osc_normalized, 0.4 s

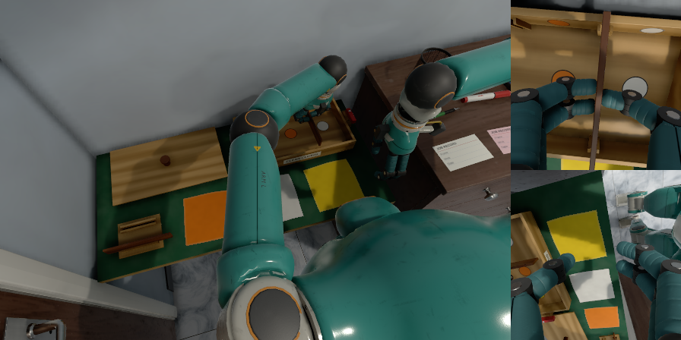R 285 -114 219, 0 0 -100, -98 17 0, 45, tips 0 -32 145, 12 31 146, -12 31 146. L 565 -62 64, 21 6 -98, 3 -100 -5, 1, tips 0 12 129, 12 -6 130, -12 -6 130. Base. Camera 20 238 814, 47 -11 -87, -27 -96 -3

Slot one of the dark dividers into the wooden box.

[0.000, 0.007, 0.000, 0.000, 0.000, 0.000, 0.27, 0.000, 0.000, 0.000, 0.000, 0.000, 0.000, 0.000, 0.000, 0.000, 0.000, 0.005, -0.026, 0.000, 0.000, 0.000, 1.00, 0.000, 0.000, 0.000, 0.000, 0.000, 0.000, 0.000, 0.000, 0.000, 0.000, 0.000, 0.000]
